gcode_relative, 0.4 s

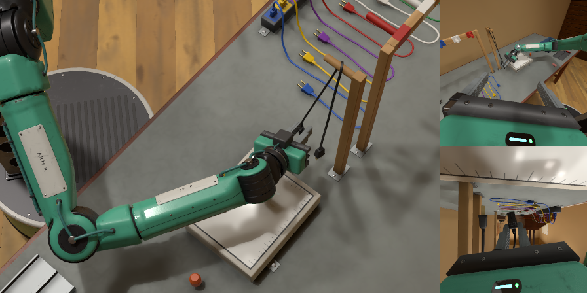R 641 -401 100, 62 68 -40, -78 60 -18, 18. L 522 12 420, 5 -91 -41, -97 5 -24, 110. Camera 419 -1140 1525, 2 46 -89, 99 -15 -5

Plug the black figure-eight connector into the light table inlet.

T1 G91 G1 X-53.3 Y22.2 Z-0.4 A-12.9 B-3.6 C9.3 S0.0
